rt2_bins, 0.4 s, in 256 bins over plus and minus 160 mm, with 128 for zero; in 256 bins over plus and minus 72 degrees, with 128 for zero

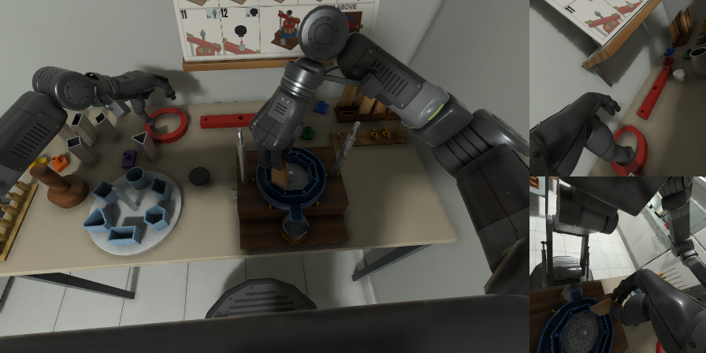R 354 -56 216, 1 -1 -100, -71 71 -1, 4, tips 14 37 124, 23 55 125, 6 56 125, -10 43 56, -22 42 51. L 588 230 150, 21 -15 -97, -79 56 -26, 70, tips 15 -4 124, 23 -89 125, 6 -89 125, -10 -41 65, -22 -39 59. Base. Head -4 57. Camera 76 -4 624, 51 -4 -86, -8 -100 0

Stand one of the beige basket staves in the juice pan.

0 128 128 126 130 130 128 255 128 128 128 128 128 128 128 128 128 128 128 128 128 128 128 128 128 128 128 128 128 70 128 128 128 128 128 128 128 128 128 128 128 128 128 128 128 128 128 128 128 128
